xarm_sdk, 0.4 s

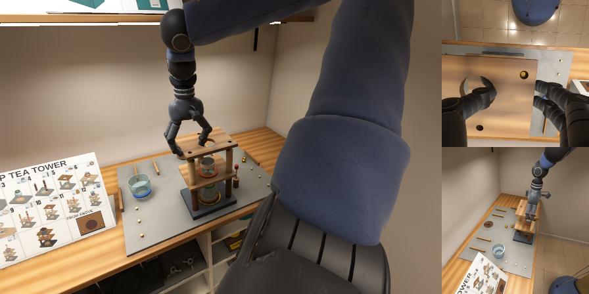R 466 -556 1117, 1 -1 -100, 58 82 0, 59, tips 0 -42 176, 15 40 178, -15 40 178. Base. Head -62 32. Camera 95 -88 1483, 40 -75 -53, -88 -47 0
arm.set_servo_cartesian([465.7, -556.2, 1116.7, -179.8, 0.7, 144.7])
arm.set_gripper_position(330)
arm.move_thumb(0.0, -42.0, 176.3)
arm.move_index(15.2, 39.6, 177.8)
arm.move_middle(-15.2, 39.8, 178.0)
base.move(0.0, 0.0, 0.0)
head.move(-62.0, 31.9)

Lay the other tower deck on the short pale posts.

arm.set_servo_cartesian([465.1, -556.1, 1107.3, -179.6, 0.9, 144.7])
arm.set_gripper_position(246)
arm.move_thumb(0.0, -15.9, 169.3)
arm.move_index(15.2, 18.6, 172.8)
arm.move_middle(-15.2, 18.9, 173.0)
base.move(0.1, 0.1, 0.0)
head.move(-61.9, 32.0)
